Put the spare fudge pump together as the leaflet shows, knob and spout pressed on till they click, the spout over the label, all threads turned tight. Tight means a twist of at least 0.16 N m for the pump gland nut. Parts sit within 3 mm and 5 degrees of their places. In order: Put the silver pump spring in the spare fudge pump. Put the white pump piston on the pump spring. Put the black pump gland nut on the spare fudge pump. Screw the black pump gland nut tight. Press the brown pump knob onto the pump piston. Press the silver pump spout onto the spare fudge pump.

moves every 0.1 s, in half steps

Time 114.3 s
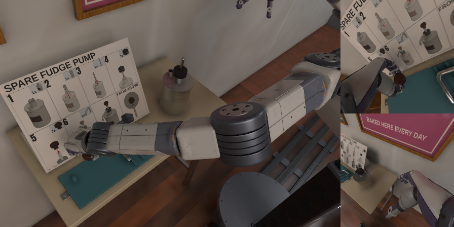C549 R592615478481589458417508555096t515488623i521606624m504606625r487607622l472604602e694611497 L460686359500600500580500440031t515477624i523431625m506432625r490459557l478459552e544595321

Lt503472491l500499499
Lt503471491i499515496m499513495r500499499
L502498504500502500500m499514495r500498499
L517486521500510500500t503470490
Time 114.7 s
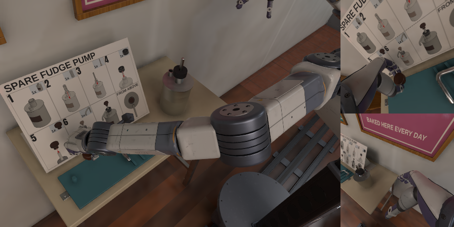C549 R592615478481589458417508555096t515488623i521606624m504606625r487607622l472604602e694611497 L460685359500600500579500439031t515477624i525431625m506432625r490457556l478459551e544595321

L536472541500518500500t503469490
L554454558500526500500t503469489i497516495m499514494
L564442568500532500500
L565436569501534498500e523460487
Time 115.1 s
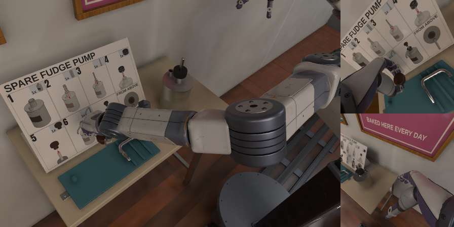C549 R592615478481589458417508555096t515488623i521606624m504606625r487607622l472604602e694611497 L472675371499600499566500425031t515477624i524431625m505432625r490457556l478459551e548589318

L564432571501536498500
L563430569501536498500
L561430568501534498500
L562428567501534498500
